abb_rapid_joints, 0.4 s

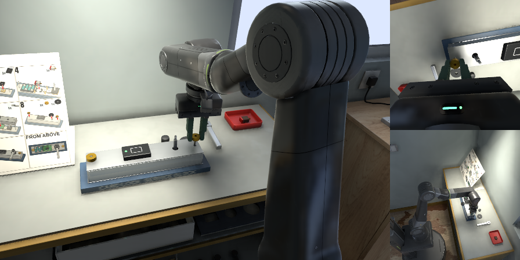R joints -9 29 77 0 75 -166, 562 16 105, -1 0 -100, 8 100 0, 22. Torso joints 333. Base. Camera -51 255 587, 76 -29 -58, -31 -95 7
MoveAbsJ [-9.1,29.0,76.5,0.3,74.7,-166.3], vmax, fine, tool0;
g_MoveTo 22.3;
Set_torso [333.3];
Set_base [0.0,0.0,0.0];

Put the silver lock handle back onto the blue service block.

MoveAbsJ [-9.1,29.3,77.2,0.3,73.7,-166.3], vmax, fine, tool0;
g_MoveTo 0.1;
Set_base [0.0,0.2,0.0];
